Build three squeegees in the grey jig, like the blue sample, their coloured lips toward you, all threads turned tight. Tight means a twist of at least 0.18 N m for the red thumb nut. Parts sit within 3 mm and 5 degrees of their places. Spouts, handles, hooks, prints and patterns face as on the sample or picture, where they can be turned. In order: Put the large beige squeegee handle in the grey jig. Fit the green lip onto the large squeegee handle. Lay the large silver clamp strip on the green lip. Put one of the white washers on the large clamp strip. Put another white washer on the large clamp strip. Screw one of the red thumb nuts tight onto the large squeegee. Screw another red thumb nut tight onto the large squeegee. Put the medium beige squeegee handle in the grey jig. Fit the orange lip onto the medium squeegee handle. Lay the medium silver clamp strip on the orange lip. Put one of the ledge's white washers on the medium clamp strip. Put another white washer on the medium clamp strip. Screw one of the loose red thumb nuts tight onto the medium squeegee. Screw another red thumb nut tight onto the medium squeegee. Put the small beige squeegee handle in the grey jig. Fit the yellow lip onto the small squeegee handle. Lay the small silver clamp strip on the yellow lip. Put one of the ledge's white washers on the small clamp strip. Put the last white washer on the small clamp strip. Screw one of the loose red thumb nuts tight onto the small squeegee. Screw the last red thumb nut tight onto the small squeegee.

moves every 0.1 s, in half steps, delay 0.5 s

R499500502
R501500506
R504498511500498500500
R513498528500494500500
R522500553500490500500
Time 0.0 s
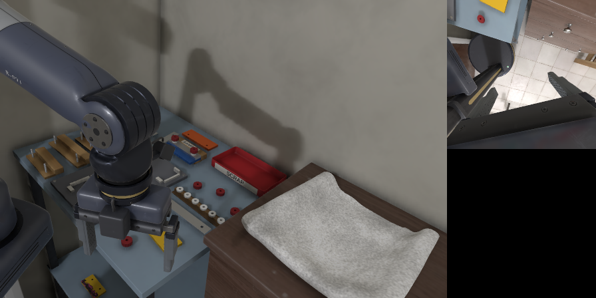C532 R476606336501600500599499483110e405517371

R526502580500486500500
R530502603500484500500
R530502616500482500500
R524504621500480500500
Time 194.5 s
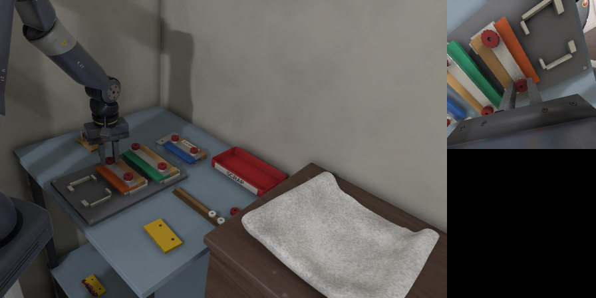C532 R432653459500600501406500465025e406525418

R501498498500500500510
R501498498500500500508
hold
hold
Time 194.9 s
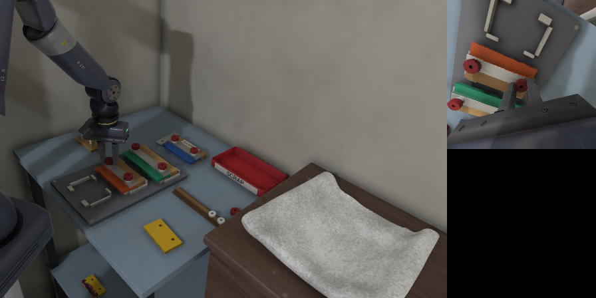C532 R432653459500600501400500506025e406525418

R500500500498492499500
R500500500500456500500
R498500499500416500500
R500500497500392500500
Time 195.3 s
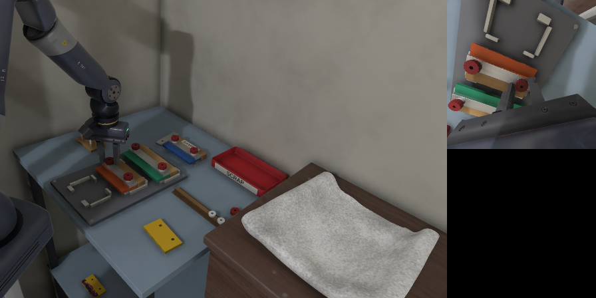C532 R432653459500600501400500506033e406525417

R501500498500384500500
R501500498500380500500
R500500500500382500500
R498500499500380500500
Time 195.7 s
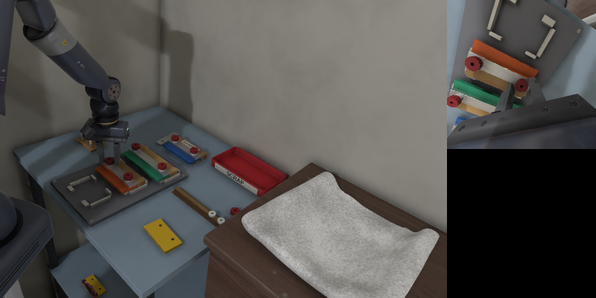C532 R432653459500600501401500484033e406525418

R498500499500382500500
R500498500500382500500
R500498500500380500500
R501500498500382500500
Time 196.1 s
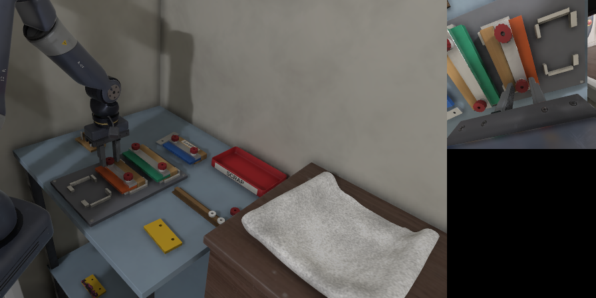C532 R432653459500600500449500414033e406525418

R500500497500380500500
R500500497500378500500
R500498500500382500500
R500500500500380500500
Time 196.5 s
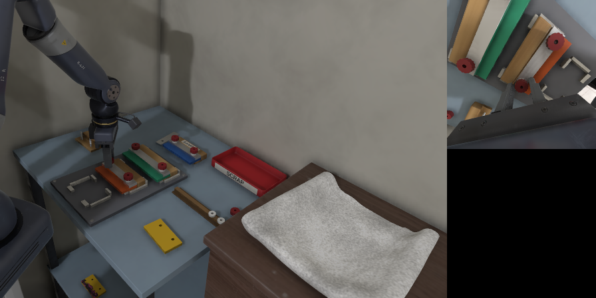C532 R432653459500600501534500406033e406525418

R500500500500380500500
R501500498500380500500
R501498498500382500500
R498498499500380500500
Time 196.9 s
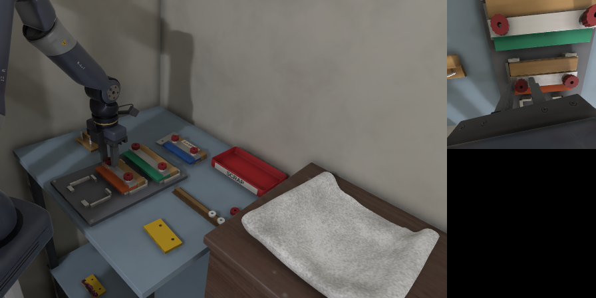C532 R432653459500600501595500467033e406525418

R498500499500382500500
R500500500500388500500
R501500498500396500467
R501498498500436500500
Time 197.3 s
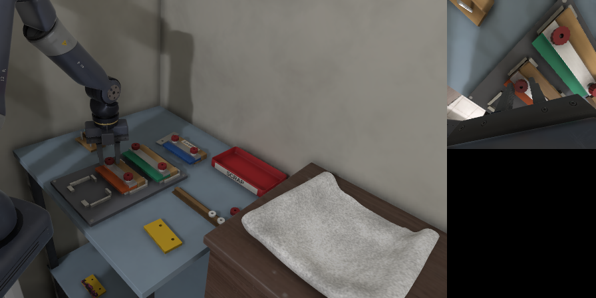C532 R432653459500600501585500553033e406525418

R500498500500478500500
R500500500
R500500500501506498500
R498498499501536498500
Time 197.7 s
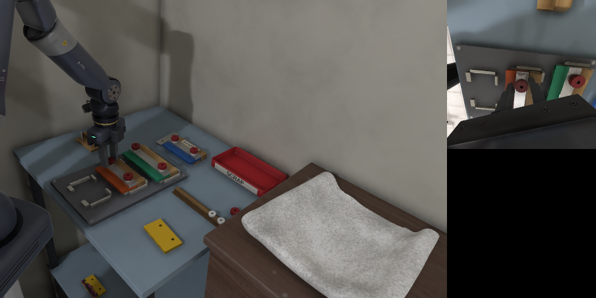C532 R432653459500600500516500599033e406525418

R500500500500570500500
R501500498500596500500
R501498498500612500500
R501498498500616500500
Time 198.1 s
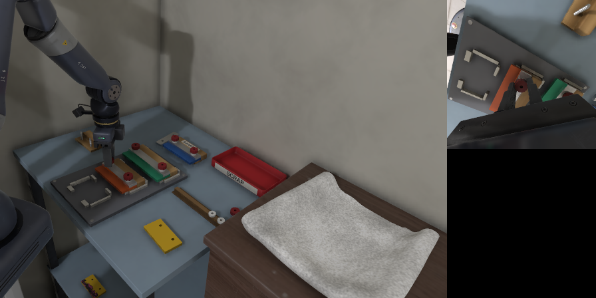C532 R432653459500600500497500600025e406525418

R500498500500620500500
R500498500500622500500
R500498500500620500500
R501498498500616500500
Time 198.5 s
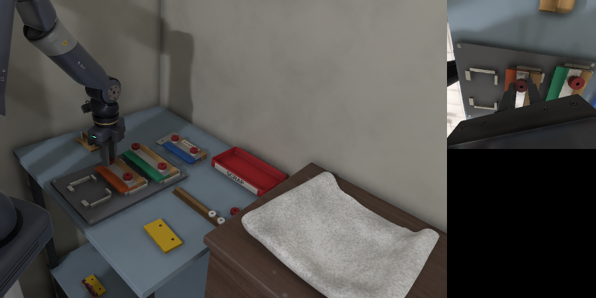C532 R432653459500600500551500586025e406525418

R501498498498620499500
R500498500498622499500
R502500501500618500500
R503500500501618498500
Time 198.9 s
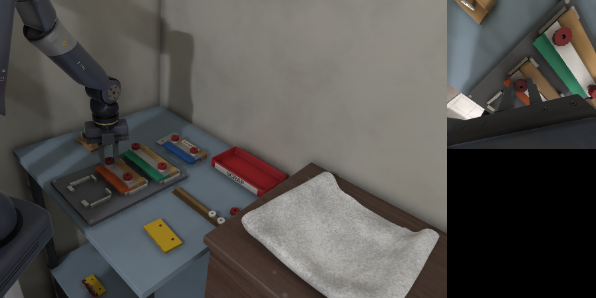C532 R432653459500600501599500515025e406525418

R503498500501620498500
R503498500500620500500
R501498498500620500500
R501500498500618500500
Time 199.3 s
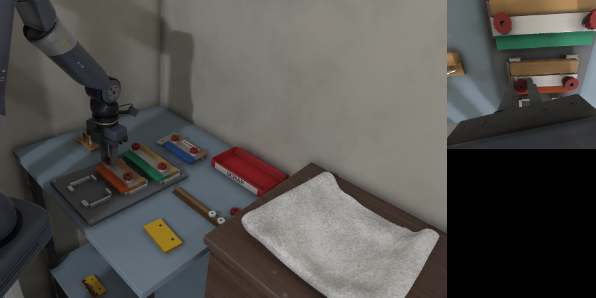C532 R431653459500600500574500433025e406525418

R501500498500618500500
R501500498500618500500
R501498498498616499500
R501498498500608500500
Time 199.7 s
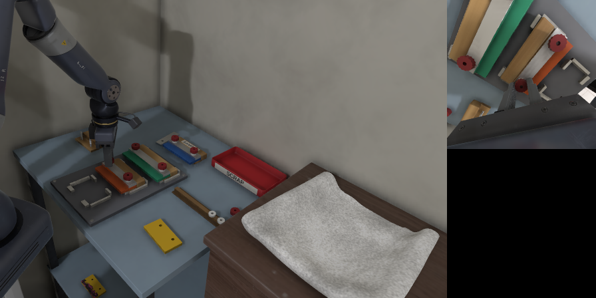C532 R431653459499600500494500400025e406525418

R500498500500588500500
R501498498500556500500
hold
hold
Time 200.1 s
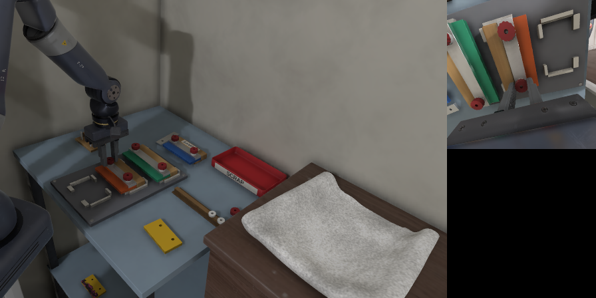C532 R432653459500600501419500441025e406525418

hold
R500498500500502500510
R500498500500502500508
hold
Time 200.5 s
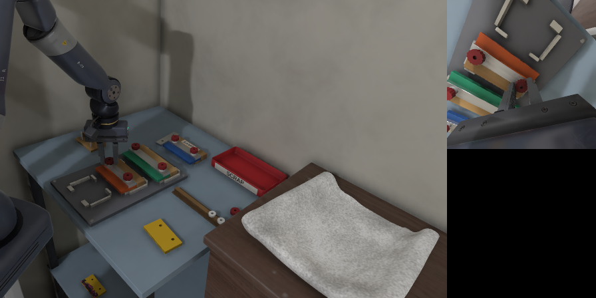C532 R432653459500600500401500488025e406525418

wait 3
R501500498
hold
R501494498
R498484499
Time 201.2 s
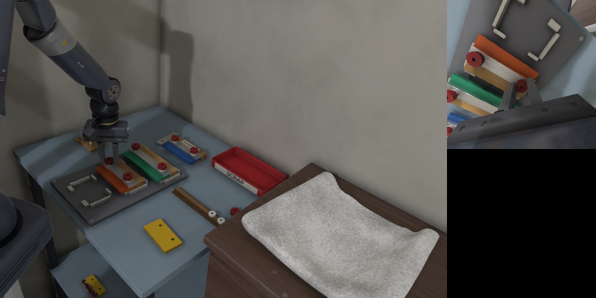C532 R432653459500600500401500489029e406525418

R497474500
R498468503500498500500
R489474517500490500500
R478488541500478500500
R462498567500466500508
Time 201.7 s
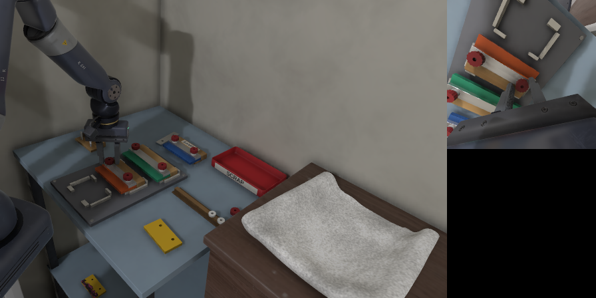C532 R432652459500600500401500490033e406524417

R449500590500454500500
R443502600500448500500
R439506605502446501500
R442518599502448501500
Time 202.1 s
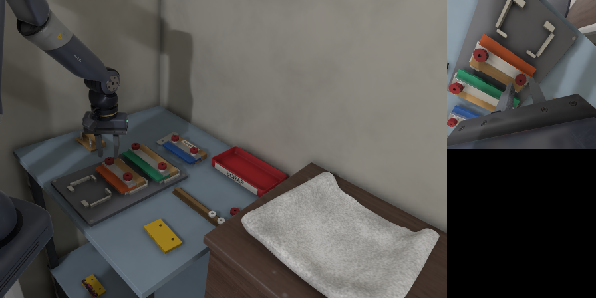C532 R430646462500600500401500484033e403523416

R445530595502450501500
R458530572502462501500
R476518543502478501500
R491506518
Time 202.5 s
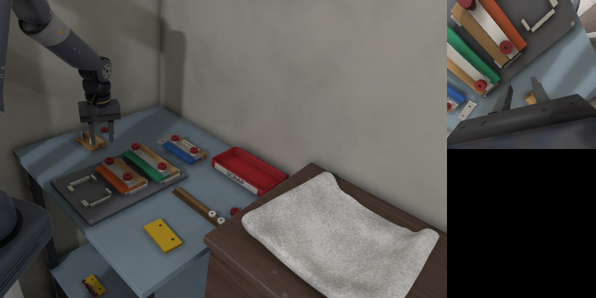C532 R419647482500600500412500452041e399528428

R496500505500498500500
R500498497
hold
hold
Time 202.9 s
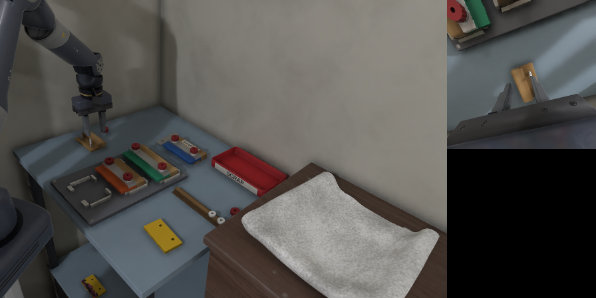C532 R408652500500600500432500426041e396536440

hold
hold
hold
R502498497
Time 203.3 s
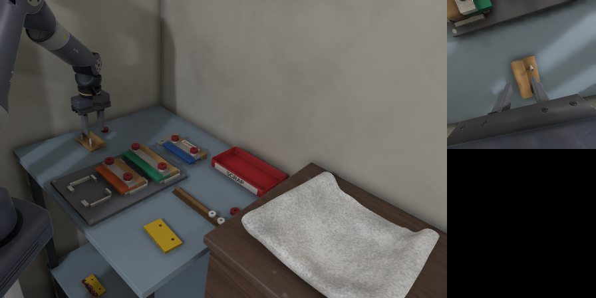C532 R407653501500600500434500425041e395536440

hold
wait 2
R498506499
R500514497
R500528497
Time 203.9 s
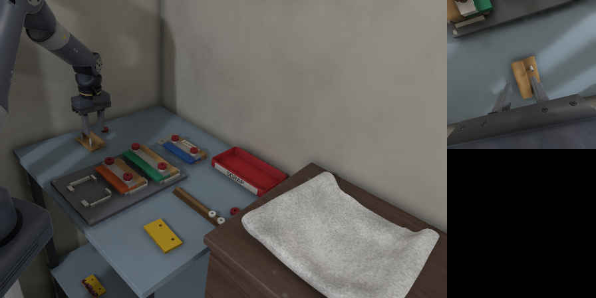C532 R407653501500600500434500425041e396536440

R501538498503498500500
R501532498
R501520498500500500460
hold
hold
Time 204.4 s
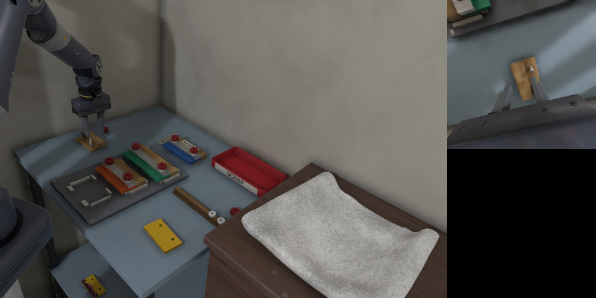C532 R407656501500600500434500425041e396538442

hold
hold
hold
hold
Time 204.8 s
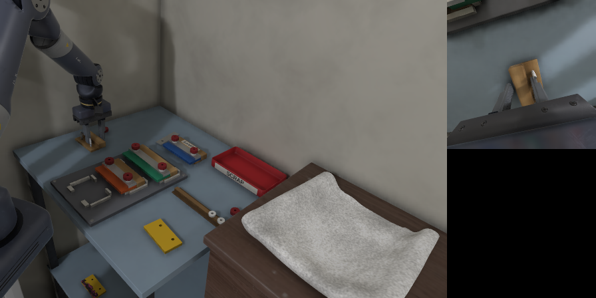C532 R407661501500600500434500424030e396540444

R500490497
R501478496
R505454481
R511434460
R522434428
R533450401500502500500
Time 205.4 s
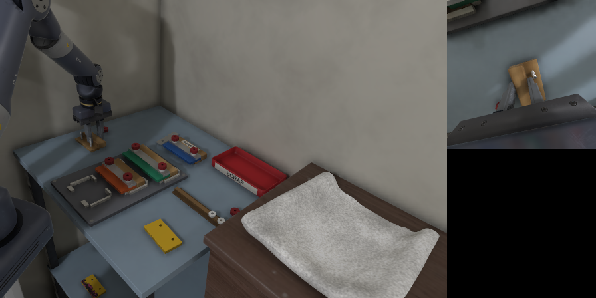C532 R407661501500600500434500424028e396540444

R537472386
R538490382
R537498379498502499500
R537500379498504499500
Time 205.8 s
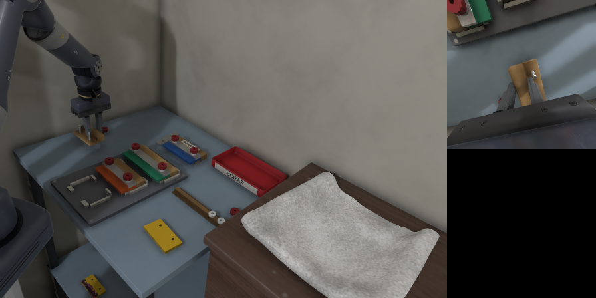C532 R410649493500600501435501424028e396531433

R538500382
R538502385499502502500
R534514397
R527528414498502499500
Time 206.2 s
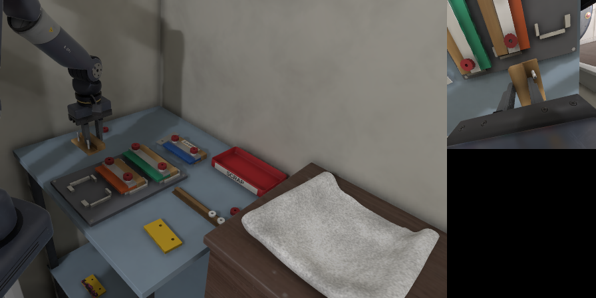C532 R418646467500600501433501425028e398522416

R518530445
R508524473
R503514492
R501504498
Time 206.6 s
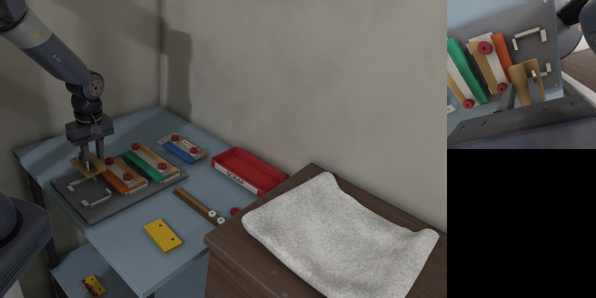C532 R426647443499600501432500427028e399518404

hold
hold
hold
hold
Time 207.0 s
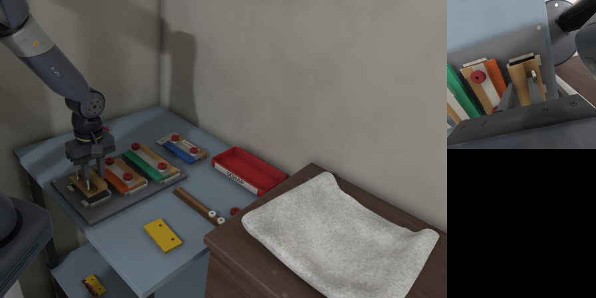C532 R428652435500600500432500427028e403519404

R500500503
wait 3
R500504497
R500510497
R500512497
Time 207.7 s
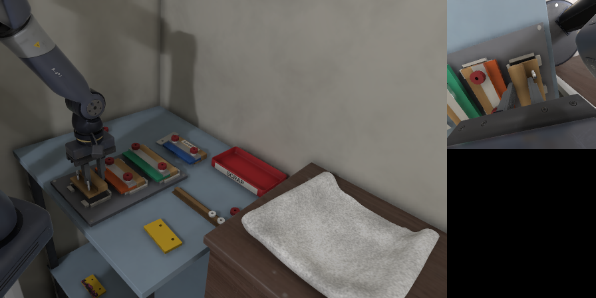C532 R429652436500600500431500427028e403519405

R500512500
R502510501
R502508501
R502508501
R502510501
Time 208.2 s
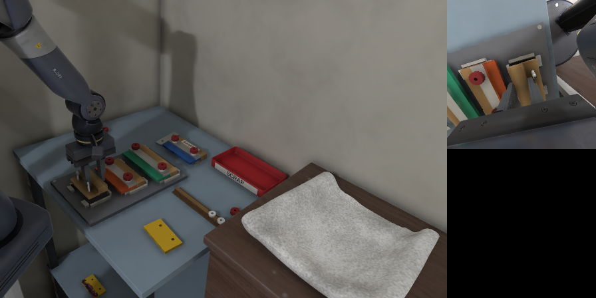C532 R429654435500600500432500427028e404520406

R500510500
R500510500500500500500
hold
hold
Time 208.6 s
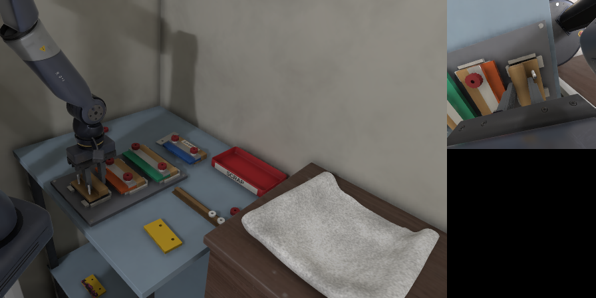C532 R429656436500600500432500427028e406521408

hold
R500500500500500500510
R501500498500500500509
hold
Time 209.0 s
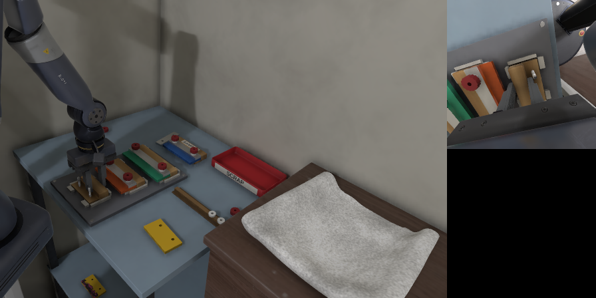C532 R429658436500600500431500427028e408522410

hold
R498494499
R498486499
R500472500
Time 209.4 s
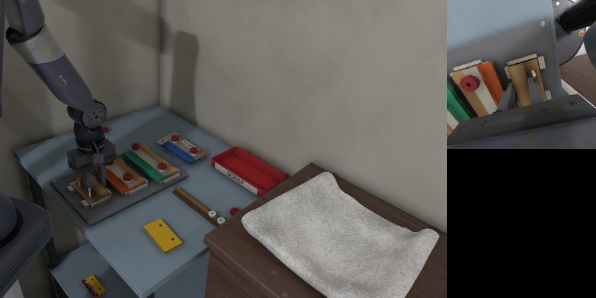C532 R429659436500600500431500427037e408522410

R500454500
R501454498
R502470497
R517488488
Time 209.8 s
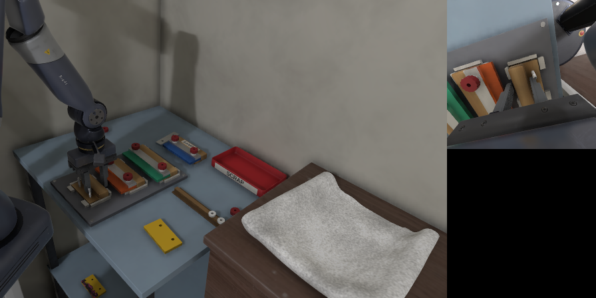C532 R429658436500600500431500427037e407521409

R540496473500502500500
R565500457500504500524
R586500443500506500500
R599500433500506500500
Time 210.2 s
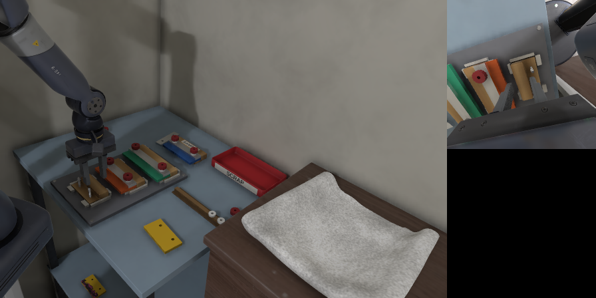C532 R429649435500600500431500427037e401518402

R599500430500506500500
R602500430498506499500
R600502432498506499500
R598510435498506499500
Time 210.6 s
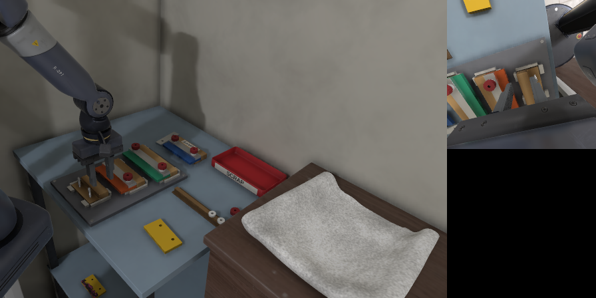C532 R439648429500600500430500429037e406519399

R589522440
R569524452498504499500
R542514472
R520506488
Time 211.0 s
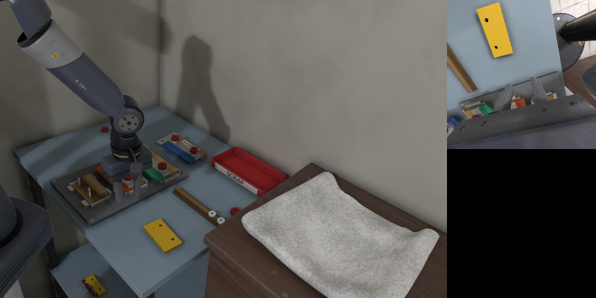C532 R461648413500600501427500432048e418521394

hold
R500500500
hold
hold
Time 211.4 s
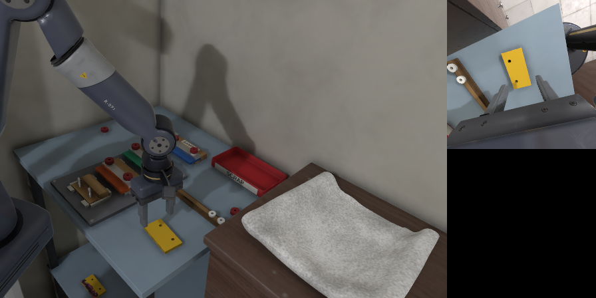C532 R478652402500600500424500435061e429526391

hold
hold
R497500500
hold
hold
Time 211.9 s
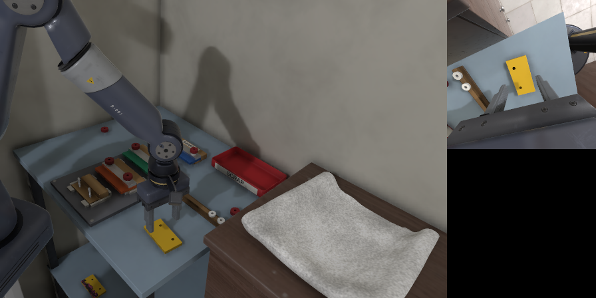C532 R480653401500600500424500435061e429527391

hold
R499502502
R499508502
R500520500
R498532499
R498536499
R500534500
R500524500
R500512500501500498460
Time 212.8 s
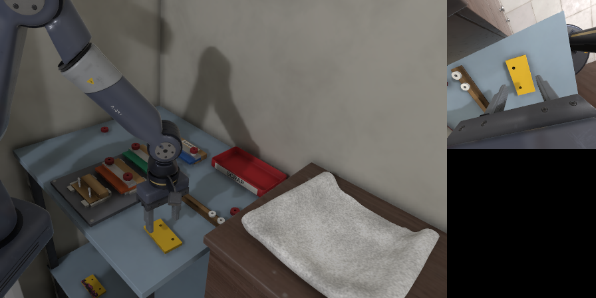C532 R479654401500600500424500435061e431528391

R498506499501500498460
R500502500500500500460
R499498502500500500460
R499498502500500500490
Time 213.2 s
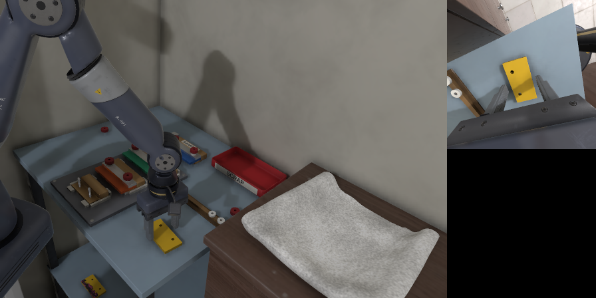C532 R479662401500600500424500435061e436531392

R500498500500500500490
R500498500500500500490
R498492499
R496482502
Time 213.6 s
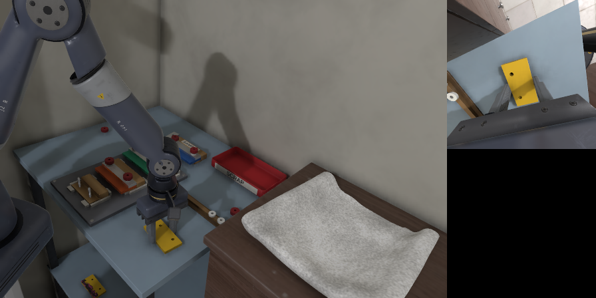C532 R480663401500600500424501435048e437532392

R485458506
R470438515500498500500
R442432528500496500500
R418442539500496500500
R401464547500496500500
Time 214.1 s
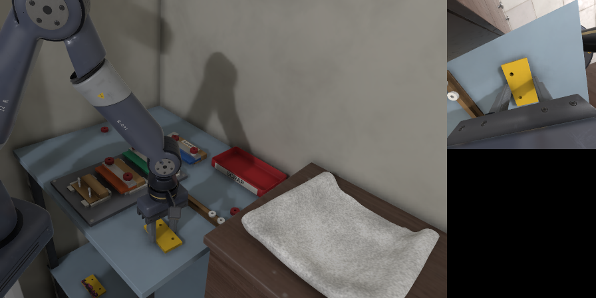C532 R479662401501600500424501435048e435531392

R395484549500494503500
R393496551500494503500
R392500552502494501500
R392502552502494501500
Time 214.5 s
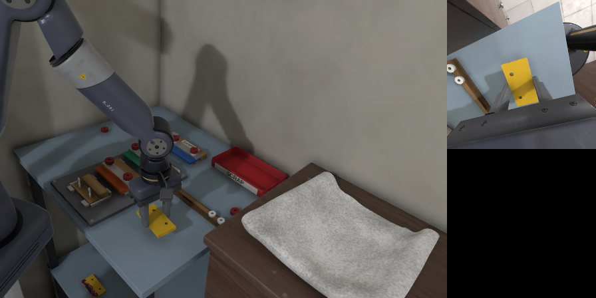C532 R470649406501600500425501433048e419522392

R393504551502494501500
R401508547
R416510541502496501500
R445508528
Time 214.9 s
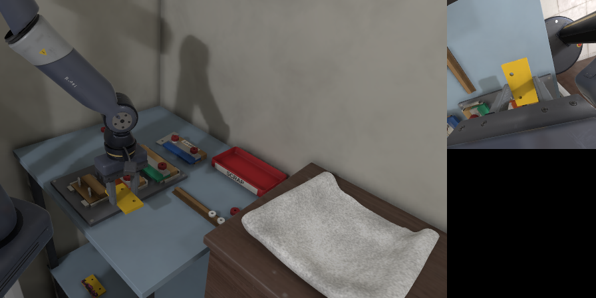C532 R448646416501600500428500430048e404517394

R470504515
hold
hold
R500500500
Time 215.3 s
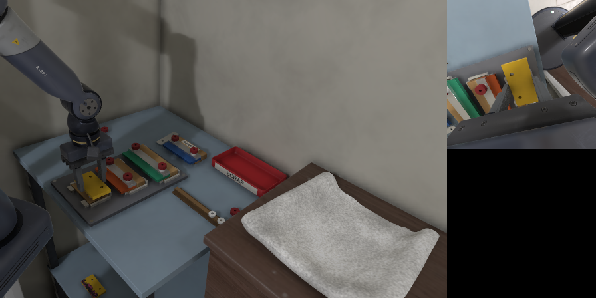C532 R426647427501600500431501428048e396516395

hold
hold
R502504501498498499500
R502508501
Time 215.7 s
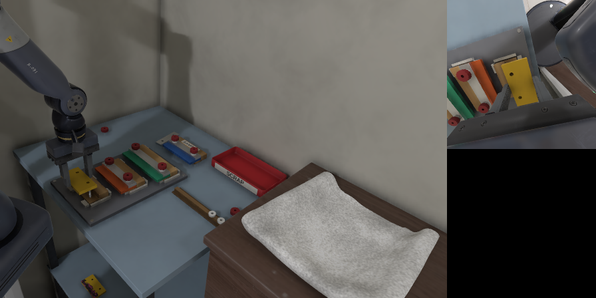C532 R420648430500600501431501427048e395516396

R500514500
R501520498
R501524498
R500524500
R500518500
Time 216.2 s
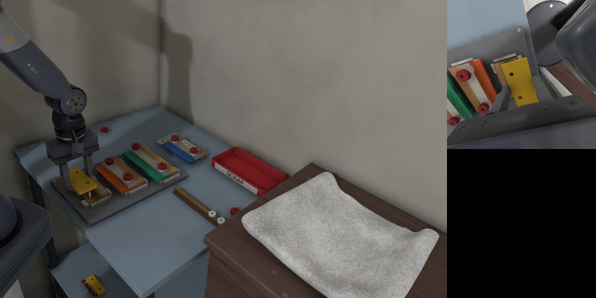C532 R420649430501600500432501427048e396516397

R500510500
R501504498
hold
hold
